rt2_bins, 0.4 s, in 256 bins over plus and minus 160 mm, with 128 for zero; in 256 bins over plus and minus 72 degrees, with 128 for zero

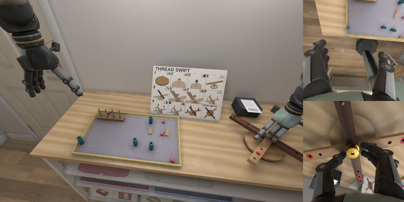R 589 -502 98, 0 1 -100, -61 79 1, 37, tips 0 -28 145, 23 26 147, 0 27 146, -23 101 131. L 470 366 355, 0 0 -100, 0 -100 0, 126, tips 0 76 145, 23 -74 147, 0 -74 147, -23 -74 147. Base. Camera 140 9 614, 77 9 -64, 11 -99 0

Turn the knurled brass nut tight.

0 124 130 128 127 127 210 181 128 128 128 128 128 128 128 128 128 128 128 128 128 128 128 128 128 128 0 128 128 128 128 128 128 128 128 128 128 128 128 128 128 128
